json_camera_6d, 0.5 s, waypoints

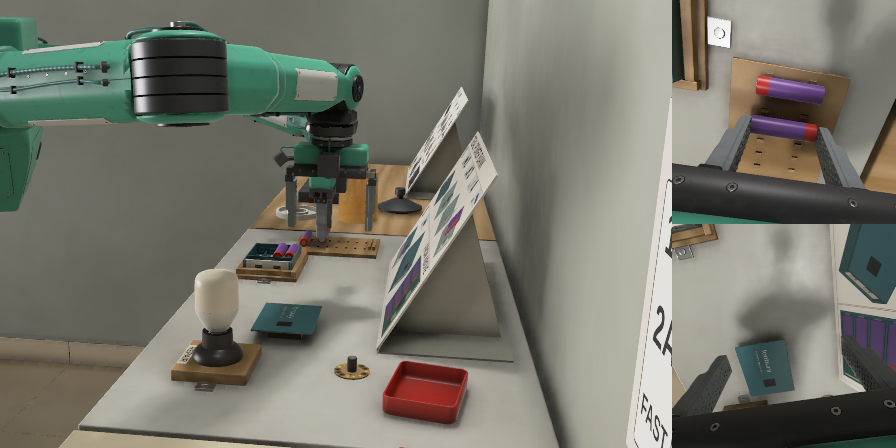R -9 -5 1235, -2 97 25, 99 5 -11, 110. L -25 7 1615, -2 97 26, 13 -26 96, 64. Camera 460, 2 -97 -25
{"right": {"position": [-0.009, -0.005, 1.235], "rotation": [0.117, -0.247, 0.962, 0.993, 0.052, -0.107], "gripper": 0.110}, "left": {"position": [-0.025, 0.007, 1.615], "rotation": [-0.992, -0.051, 0.116, 0.125, -0.257, 0.958], "gripper": 0.064}}

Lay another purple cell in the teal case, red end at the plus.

{"right": {"position": [-0.009, -0.005, 1.235], "rotation": [0.117, -0.246, 0.962, 0.993, 0.051, -0.107], "gripper": 0.110}, "left": {"position": [-0.047, -0.025, 1.576], "rotation": [-0.677, -0.206, 0.707, 0.736, -0.160, 0.658], "gripper": 0.054}}
